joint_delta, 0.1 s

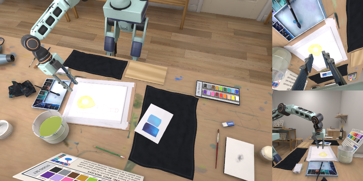R joints 10 65 -15 45 39 78 71, 703 -59 125, 6 42 -90, -99 15 0, 38. Torso joints 327. Base. Camera 1153 446 936, -52 -16 -84, -27 96 -2

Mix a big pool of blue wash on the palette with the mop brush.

R500499500502500499499500 B501470499
